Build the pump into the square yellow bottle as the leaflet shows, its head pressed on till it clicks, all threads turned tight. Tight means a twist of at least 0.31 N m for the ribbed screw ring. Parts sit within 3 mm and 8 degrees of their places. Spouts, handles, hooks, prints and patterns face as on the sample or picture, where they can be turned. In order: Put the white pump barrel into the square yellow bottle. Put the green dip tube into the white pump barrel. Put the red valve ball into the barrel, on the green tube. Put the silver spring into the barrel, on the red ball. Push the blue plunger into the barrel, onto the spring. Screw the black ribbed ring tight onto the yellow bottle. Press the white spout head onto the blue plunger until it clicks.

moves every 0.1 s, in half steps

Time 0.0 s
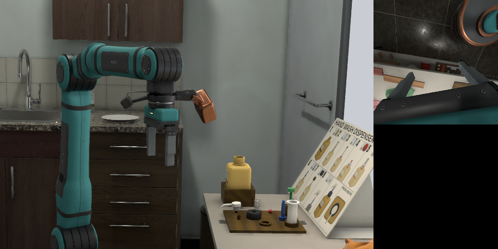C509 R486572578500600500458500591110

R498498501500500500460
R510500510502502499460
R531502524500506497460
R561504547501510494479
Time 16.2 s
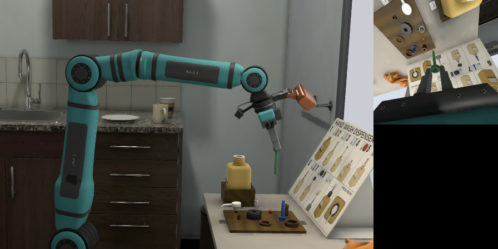C509 R574581675535593495512501599020

R396438601502482499500
R396444601502484499500
R401452598501486502500
R407460590501488502500
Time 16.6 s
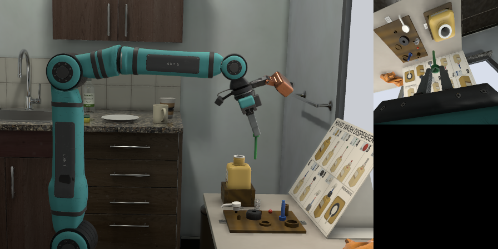C509 R559573690536593498504501600020

R422472576
R436482561
R454494542
R472502526500498500500
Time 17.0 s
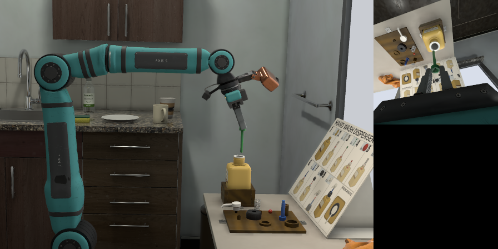C509 R550570699536593499501500600020

R485504514
hold
hold
hold
hold
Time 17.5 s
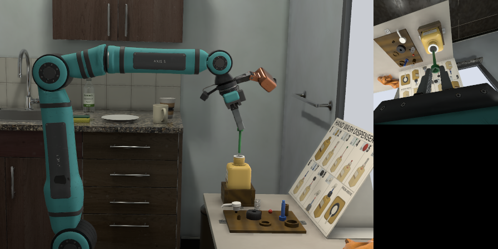C509 R549571701536593499500500600020

R496500501502500499500
R496502501
R494506499
R497510500
R497514500
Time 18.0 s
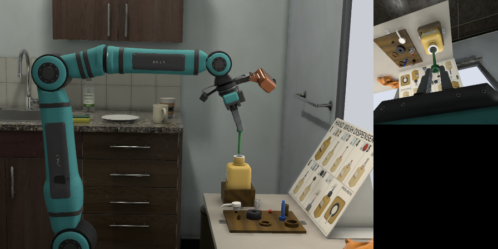C509 R549572701536593500500500600020

R497518500
R497522500
R497528500
R497536500
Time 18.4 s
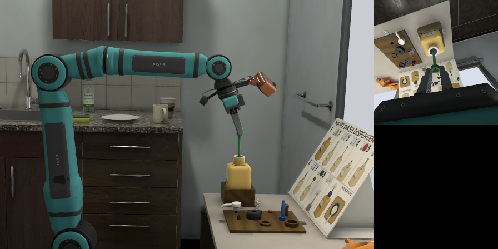C509 R549575701536593500500500600020

R498546501
R498554501
R498560501
R497560500
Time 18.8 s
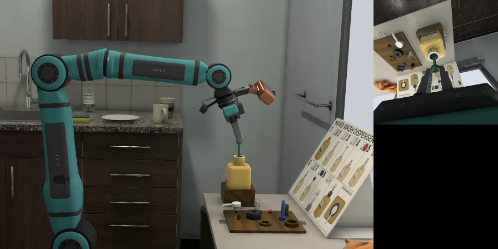C509 R549583701536593500500500600020

R497558500
R497550500
R497540500
R497526500
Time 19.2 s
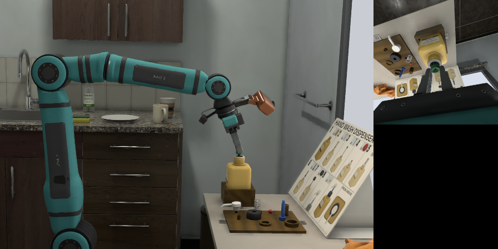C509 R549592701536593500500500600020

hold
R497510500501500502500
hold
hold
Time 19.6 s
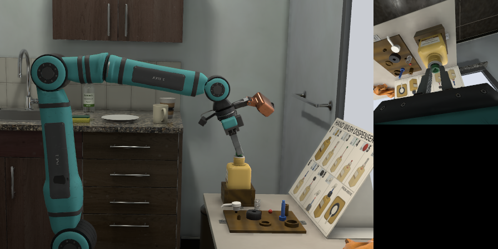C509 R549592701537593500500500600020

hold
R498506501501500502511
hold
hold
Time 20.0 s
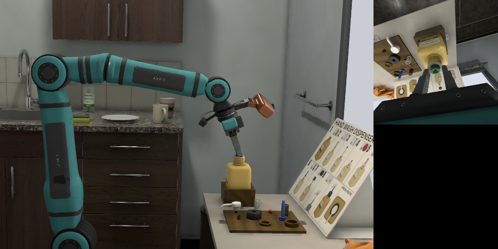C509 R549594701536593501500499600031

hold
hold
hold
R498474497
R502454489500502500500
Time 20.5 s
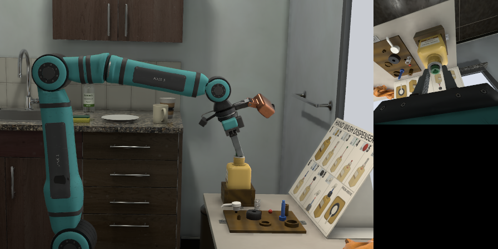C509 R549592700536593501500499600031

R513454458500506500500
R525474421498510501500
R538508391498514501500
R543538377498516501500
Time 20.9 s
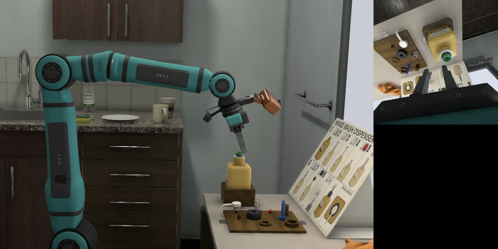C509 R553589690535594499505499600031

R546564378498518501500
R546582385498518501500
R547598399498518501500
R549608415498518501500
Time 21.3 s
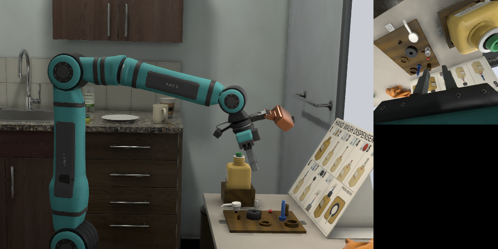C509 R560601673534594496514499599031

R546612435498516501500
R542608453498514501500
R534592469499510498500
R526574481
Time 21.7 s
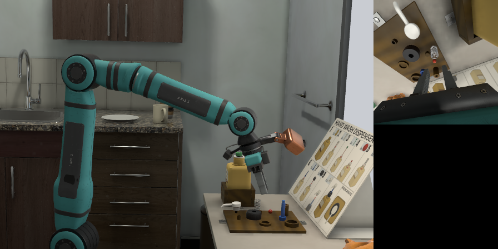C509 R567617665533594493521500598031

R517552490499504498500
R509534496
R506516498
hold
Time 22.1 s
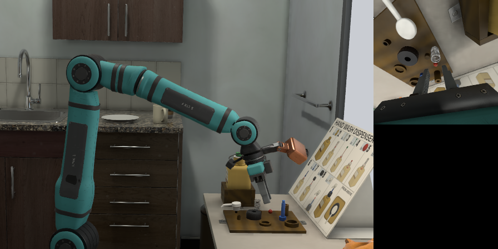C509 R569623664534594492523500597031

hold
R498498501
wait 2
R504514499
R509530498
R513540498
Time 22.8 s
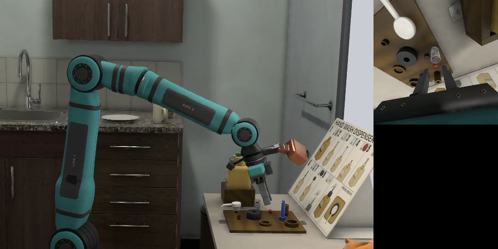C509 R569625664534594492523500597031

R513540498
R509530498
R507522500
hold
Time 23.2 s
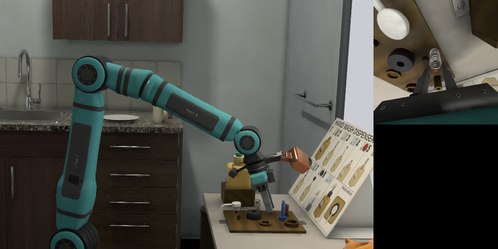C509 R571630664534594492523500597031

hold
hold
hold
R497496500500500500479
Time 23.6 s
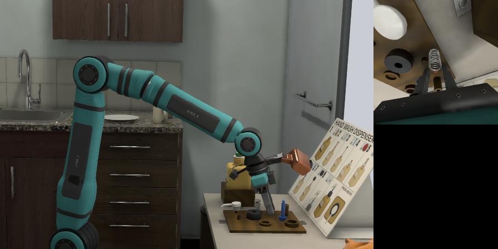C509 R572631664534594492523500597031

hold
hold
hold
R498498501
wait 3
R497476502500498500500
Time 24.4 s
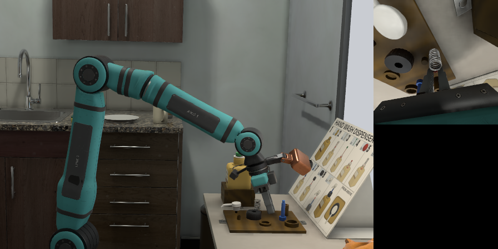C509 R572631664533594492523500597012

R495450504
R489412516500494500500
R480386530500490500500
R467372550501486502500
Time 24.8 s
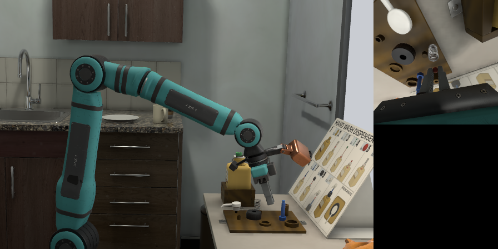C509 R571622665533594493520500598012

R455370567501484502500
R447376583500482503500
R440384593500482503500
R436390601500482503500
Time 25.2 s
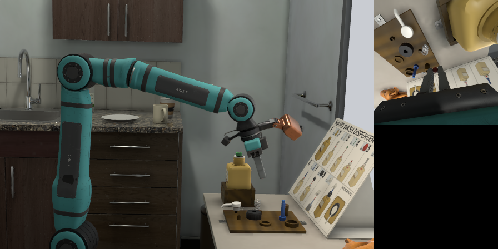C509 R564604676533594496512500599012

R433398603502482503500
R433408603502484503500
R436422598501486502500
R444446585501490502500
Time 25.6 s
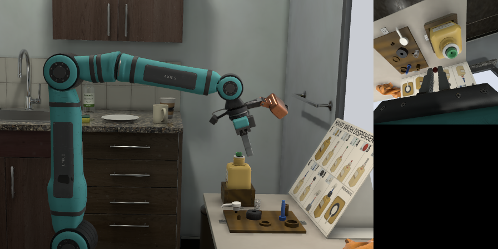C509 R555590691532595499503500600012

R455470569
R468494547
R480506527
hold
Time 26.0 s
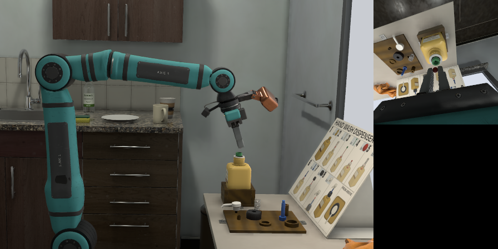C509 R549587700531595500501500600012

hold
hold
hold
hold
R497504500
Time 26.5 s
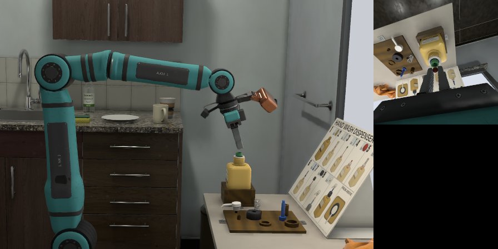C509 R549587701531595500501500600012

R496508501
R496514501
R496514501
R498512501
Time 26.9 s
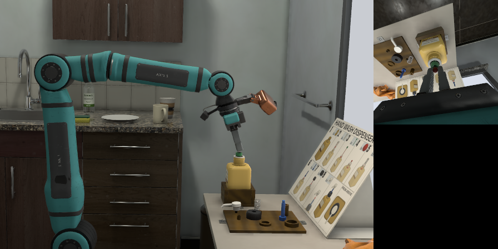C509 R549590701531595500501500600012

R498508501
hold
hold
hold
hold
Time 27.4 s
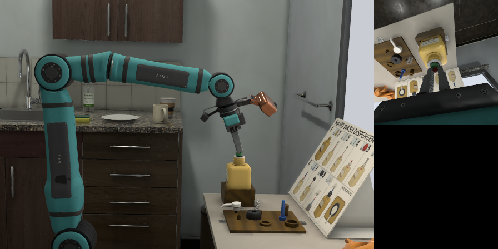C509 R549591701531595500501500600012

R497498500500498500526
hold
hold
hold
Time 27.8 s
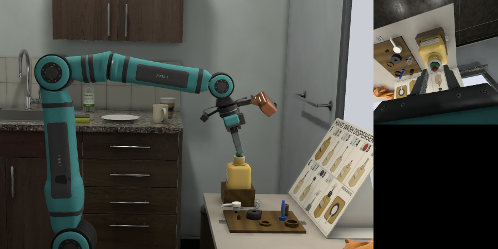C509 R549591701531595500500500600038

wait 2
R499472498
R500448490500502500500
R505448456
R509470418499502498500
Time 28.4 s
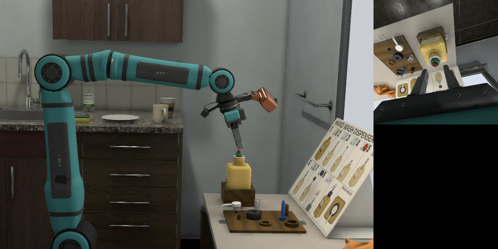C509 R549586699531595500500500600038

R514516389499504498500
R517556377
R520588380500504497500
R522606390500504497500
